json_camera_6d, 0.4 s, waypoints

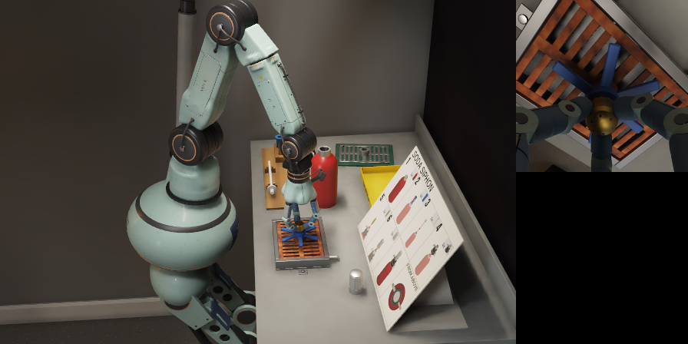R 114 143 1760, 5 85 52, 22 50 -84, 20, tips 0 -18 146, 16 9 146, -16 9 146. Base. Camera 1124, -5 -85 -52
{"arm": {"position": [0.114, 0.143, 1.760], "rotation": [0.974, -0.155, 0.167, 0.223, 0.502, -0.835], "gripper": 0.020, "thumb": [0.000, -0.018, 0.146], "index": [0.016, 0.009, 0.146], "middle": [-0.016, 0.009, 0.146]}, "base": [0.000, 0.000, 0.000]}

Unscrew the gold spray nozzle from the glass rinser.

{"arm": {"position": [0.114, 0.143, 1.759], "rotation": [0.453, -0.482, 0.750, 0.891, 0.204, -0.406], "gripper": 0.005, "thumb": [0.000, 0.001, 0.137], "index": [-0.006, -0.003, 0.132], "middle": [0.006, -0.003, 0.132]}, "base": [0.000, 0.000, 0.000]}
